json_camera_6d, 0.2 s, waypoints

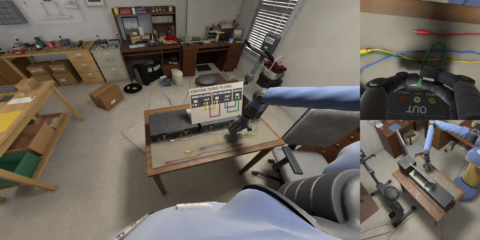R 429 89 938, -2 59 81, -97 20 -16, 3, tips 0 -12 159, 15 12 159, -15 13 162. Base. Camera 810, -1 -66 -75
{"arm": {"position": [0.429, 0.089, 0.938], "rotation": [0.255, 0.786, -0.563, -0.967, 0.197, -0.164], "gripper": 0.003, "thumb": [0.000, -0.012, 0.159], "index": [0.015, 0.012, 0.159], "middle": [-0.015, 0.013, 0.162]}, "base": [0.000, 0.000, 0.000]}

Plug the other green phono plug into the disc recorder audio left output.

{"arm": {"position": [0.429, 0.088, 0.940], "rotation": [0.260, 0.790, -0.555, -0.965, 0.199, -0.169], "gripper": 0.000, "thumb": [0.000, 0.003, 0.149], "index": [0.015, 0.003, 0.154], "middle": [-0.015, -0.004, 0.152]}, "base": [0.000, 0.000, 0.000]}
